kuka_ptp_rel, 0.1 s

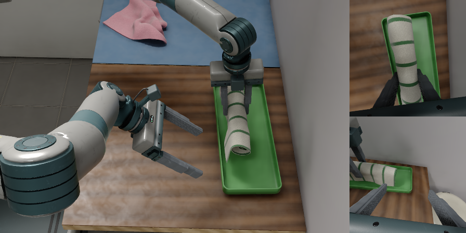R joints 113 25 -125 123 -139 70 115, 684 -109 936, 77 1 -64, 0 -100 0, 110. L joints 92 11 -96 55 90 -83 136, 793 84 867, 9 0 -100, 99 3 9, 45. Torso joints 621. Base. Camera 653 -767 1865, -2 63 -77, 100 4 1

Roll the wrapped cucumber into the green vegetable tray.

L: PTP_REL {A1 -0.72, A2 -1.49, A3 0.26, A4 -3.77, A5 -0.56, A6 0.93, A7 -1.87}
L: GRIP(38.9)
